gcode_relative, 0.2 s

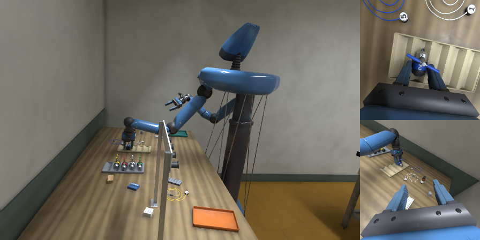R 493 305 295, -4 92 -39, 86 23 46, 66. L 283 718 33, 27 -8 -96, -33 -94 -2, 42. Base. Camera -1167 1093 664, 85 -47 -25, -46 -88 10

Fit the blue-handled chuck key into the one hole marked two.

T2 G91 G1 X-1.8 Y0.7 Z6.1 A0.3 B0.0 C0.0 S42.4
